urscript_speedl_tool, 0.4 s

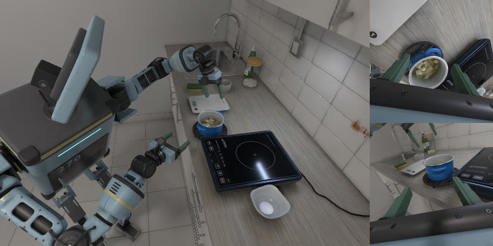R -30 647 662, 59 11 80, 81 -1 -59, 82. L 143 583 904, 30 94 -17, 69 -34 -64, 83. Camera 753, 0 64 76, 100 0 0

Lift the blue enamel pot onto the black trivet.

halt
